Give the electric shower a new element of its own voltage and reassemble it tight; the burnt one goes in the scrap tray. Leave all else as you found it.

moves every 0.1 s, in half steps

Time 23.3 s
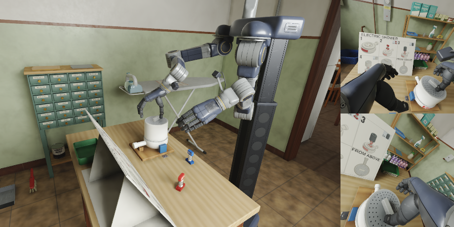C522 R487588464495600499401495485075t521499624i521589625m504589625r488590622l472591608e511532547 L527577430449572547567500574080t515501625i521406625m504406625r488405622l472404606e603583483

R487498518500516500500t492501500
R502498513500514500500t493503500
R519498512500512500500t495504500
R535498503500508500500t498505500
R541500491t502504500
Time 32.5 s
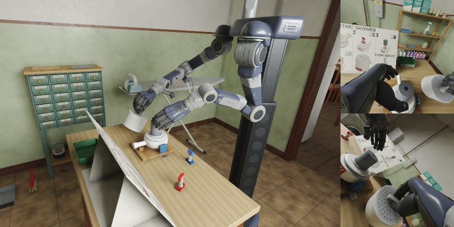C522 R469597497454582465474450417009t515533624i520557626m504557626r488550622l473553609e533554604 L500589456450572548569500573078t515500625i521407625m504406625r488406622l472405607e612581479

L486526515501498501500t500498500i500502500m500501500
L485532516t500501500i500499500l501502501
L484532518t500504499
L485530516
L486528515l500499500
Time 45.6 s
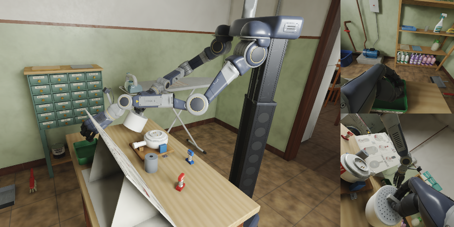C522 R469597497454582465474450417009t515533625i520557626m504557626r488550622l473553609e534554604 L416606449448576539559499581005t518461624i523440626m505441626r488448622l472446610e538565444

L508514500503500511500t502472486i496523490
L514530502505500524500t501477490i496519491m500510495
L514536502505498524500t500481492i495517492m500508496
L511534502503500517500t502481493i493514494
L507532504503500508500t504483494i499512496m500507497
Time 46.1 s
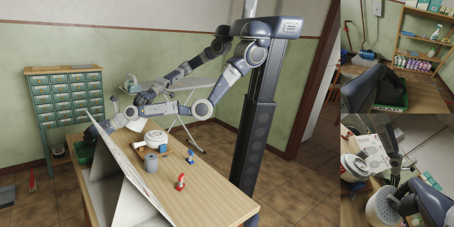C522 R469597497454582465474450417009t515533625i520557626m504557626r488550622l473553609e534554604 L418613449438566541559505581007t515463624i521442625m505441625r488448622l472446610e544571446

L504526501t504485495i499511496
L503512500t503486495i499511496m500505498
hold
Lt501487495i499510496
L504502498500500500500t501487496
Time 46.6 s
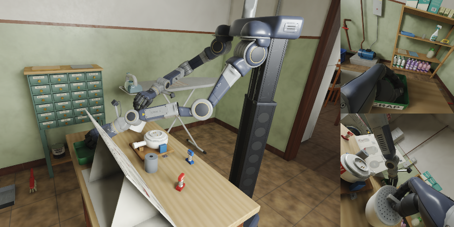C522 R469597497454582465474450417009t515533625i520557626m504557626r488550622l473553609e534554604 L418616449437565542559506581007t516464624i520442626m505442625r488448622l472446610e544571447

Lm500504499
Lt501487496i500509497
Lt501490497i500507498m500503499
Lt500497499i500502499m500501499
L503500500t500501500i499499500m500499500r500499500l500499500
L503498500t500502500i499498500m500498500r500497500l500497500
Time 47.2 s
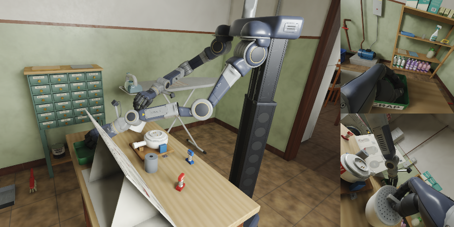C522 R469597497454582465474450417009t515533625i520557626m504557626r488550622l473553609e534554604 L418616449436565542559506581010t516465625i520440626m505441625r488447622l472445610e544571447

L504494498t500503500i500497500m500497500r500496500l500496500
L504480498t500504500i500496500m500496500r500495500l500495500
L503460500t499509500i500492500m500492500r500487500l499487500e502498483
L503438500t499507500i500494500e502496477
L507424501499498499500r500491500l500490500
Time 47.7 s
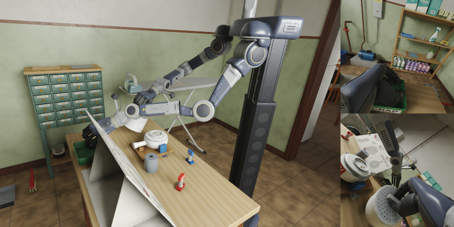C522 R469597497454582465474450417009t515533625i520557626m504557626r488550622l473553609e534554604 L418606449436565541558506581026t516474625i520433626m505433625r487434622l471432610e545571444

L530428506498492496500i501499500r500496500l501496500
L558442510497482492500
L584464515492472488500m499500500
L600484516492466485500
L604496509494462483500
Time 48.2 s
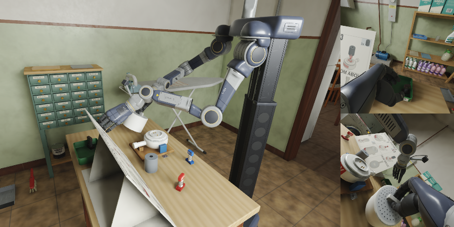C522 R469597497454582465474450417009t515533625i520557626m504557626r488550622l473553609e534554604 L438596452436574523539505592028t515475625i521432626m504432625r487431622l472429610e555578448

L603498500494462483500e533518517
L602500490494460480500
L601500479495458479500
L598500474498458479500
L598498468498458479500
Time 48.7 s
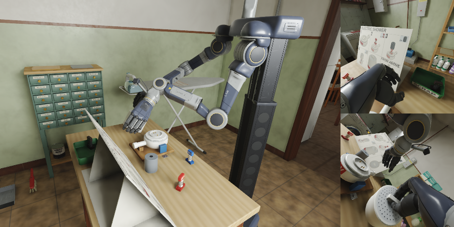C522 R469597497454582465474450417009t515533625i520557626m504557626r488550622l473553609e534554604 L465596446447585498503504600028t515475625i521432626m504432625r487431622l472429610e563582452

L593498458499458477500
L587500450502458477500
L584500442503458479500
L581498439505458480500
L569498446506464481500
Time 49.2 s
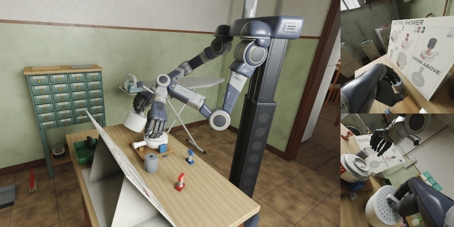C522 R469597497454582465474450417009t515533625i520557626m504557626r488550622l473553609e534554604 L489596432467593484467504594028t515475625i521432626m504432625r487431622l472429610e566583453

L555498453504470484500
L548498454504472487500e495500523
L549498450507470487500e492500550
L553500446508470486500e485498554
L554500438508468486500e476492543
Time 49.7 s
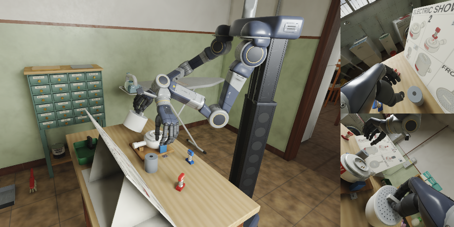C522 R469598497454582465474450417009t515533625i520557626m504557626r488550622l473553609e534554604 L503596418484597484443504582028t515475625i521432626m504432625r487431622l472429610e564583460

L558498428511462485500e464486533
L563500420514460485500e451478520
L566500417514458485500e446474505
L565506421512460487500e446472491
L554522433511466488500e454476490
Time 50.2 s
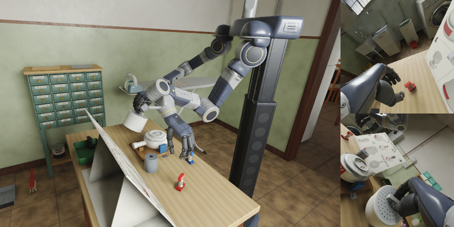C522 R469597497454582465474450417009t515533625i520557626m504557626r488550622l473553609e534554604 L520597398501600494417504556028t515475625i521432626m504432625r487431622l472429610e553578464

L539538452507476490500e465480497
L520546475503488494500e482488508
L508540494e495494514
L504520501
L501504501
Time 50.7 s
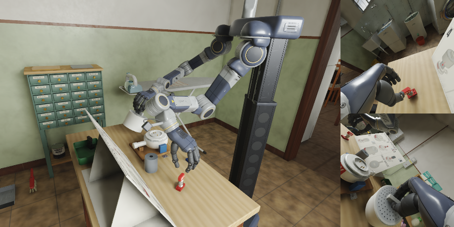C522 R469597497454582465474450417009t515533625i520557626m504557626r488550622l473553609e534554604 L524606393505600497413506550028t515475625i521432626m504432625r487431622l472429610e548575466

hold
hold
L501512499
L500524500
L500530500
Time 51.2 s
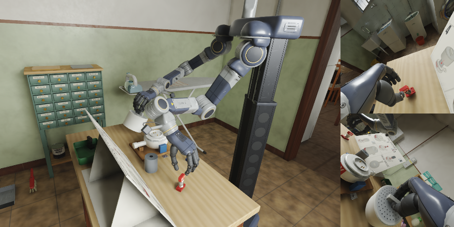C522 R469598497454582465474450417009t515533625i520557626m504557626r488550622l473553609e534554604 L523610393505600497413506550028t515475625i521432626m504432625r487431622l472429610e549575466

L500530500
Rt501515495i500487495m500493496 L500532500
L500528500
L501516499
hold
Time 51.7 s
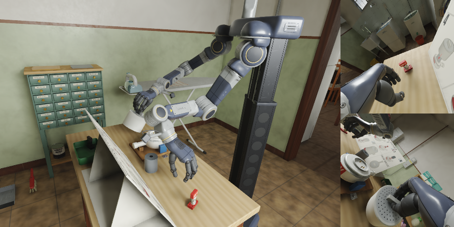C522 R469597497454582465474450417009t515532625i521556626m504556625r488550622l473553609e534554604 L523616393505600497413506550028t515475625i521432626m504432625r487431622l472429610e550576465

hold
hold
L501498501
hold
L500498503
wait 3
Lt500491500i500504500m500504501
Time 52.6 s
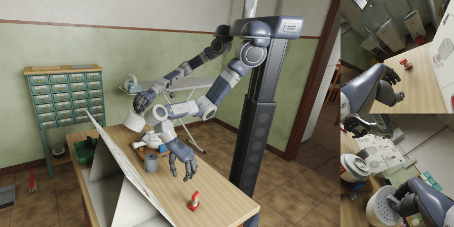C522 R469597497454582465474450417009t515532625i521556626m504556625r488550622l473553609e534554604 L523616393505600497413506550028t515475625i521432626m504432625r487431622l472429610e550576465

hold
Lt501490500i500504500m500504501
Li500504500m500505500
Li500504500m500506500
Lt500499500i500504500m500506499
